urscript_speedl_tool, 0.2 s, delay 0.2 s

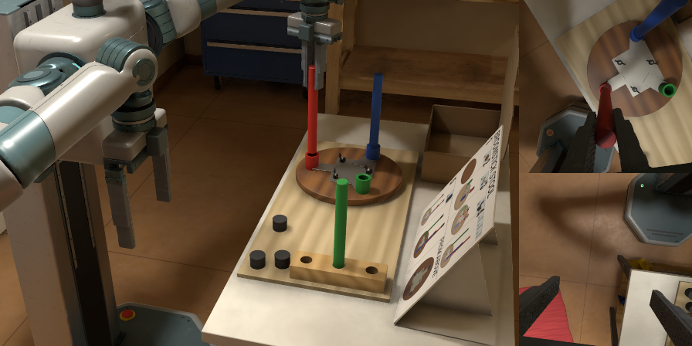R -196 614 937, 0 100 0, 30 0 95, 128. L 122 666 1611, 0 100 0, 79 0 -62, 23. Base. Camera 944, -1 50 87, 100 2 0

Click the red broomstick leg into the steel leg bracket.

speedl(in_tool([0.000, 0.000, 0.000, 0.00, 0.00, 0.00]), a=5) # right
rq_move(0) # right
speedl(in_tool([0.001, 0.000, 0.071, 0.00, 0.00, 0.00]), a=5) # left
rq_move(255) # left
set_base([0.000, 0.000, 0.00])
